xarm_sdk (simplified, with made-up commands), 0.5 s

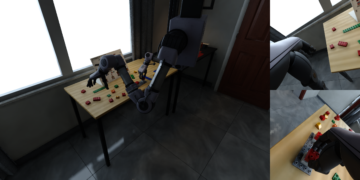R 404 -278 55, 1 0 -100, 27 96 0, 25, tips 14 27 124, 22 67 125, 5 67 125, -12 43 55, -28 41 51. L 460 340 288, 0 0 -100, -100 0 0, 96, tips 15 12 123, 26 -105 124, 5 -106 125, -16 -106 122, -40 -102 103. Base. Camera -110 968 789, 37 -75 -55, -90 -43 -1
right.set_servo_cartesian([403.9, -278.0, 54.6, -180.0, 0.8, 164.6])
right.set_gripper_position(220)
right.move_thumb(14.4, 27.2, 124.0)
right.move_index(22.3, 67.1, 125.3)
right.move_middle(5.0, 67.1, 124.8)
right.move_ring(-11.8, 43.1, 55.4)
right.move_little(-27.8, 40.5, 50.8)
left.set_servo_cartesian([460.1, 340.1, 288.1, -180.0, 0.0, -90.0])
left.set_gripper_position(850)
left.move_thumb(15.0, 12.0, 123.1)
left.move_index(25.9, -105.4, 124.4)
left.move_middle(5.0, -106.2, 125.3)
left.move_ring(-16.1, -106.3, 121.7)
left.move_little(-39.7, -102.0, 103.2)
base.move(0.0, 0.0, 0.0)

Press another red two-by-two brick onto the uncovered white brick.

right.set_servo_cartesian([403.9, -278.1, 52.3, -180.1, 0.3, 163.3])
right.set_gripper_position(90)
right.move_thumb(21.3, 70.3, 102.9)
right.move_index(20.3, 42.9, 116.5)
right.move_middle(5.0, 44.7, 114.3)
right.move_ring(-11.7, 43.2, 55.3)
right.move_little(-27.6, 40.6, 50.8)
left.set_servo_cartesian([460.0, 340.0, 287.8, -180.0, -0.1, -90.0])
base.move(0.0, 0.1, 0.0)
